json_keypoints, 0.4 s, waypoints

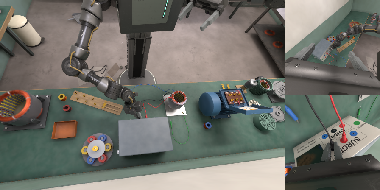R 614 -134 116, 53 34 -78, 9 89 44, 11. L 391 85 625, 43 -75 -50, -90 -33 -29, 110. Base. Camera 807 -224 946, -38 16 -91, 19 98 9
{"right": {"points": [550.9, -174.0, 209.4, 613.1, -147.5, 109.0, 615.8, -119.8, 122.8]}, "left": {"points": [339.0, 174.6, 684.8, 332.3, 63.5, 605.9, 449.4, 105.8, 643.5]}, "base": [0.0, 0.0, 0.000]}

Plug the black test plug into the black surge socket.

{"right": {"points": [550.6, -173.4, 210.3, 612.0, -153.5, 106.6, 615.9, -112.4, 127.0]}, "left": {"points": [338.1, 174.7, 684.7, 331.5, 63.6, 605.7, 448.5, 105.9, 643.4]}, "base": [0.1, 0.0, 0.000]}
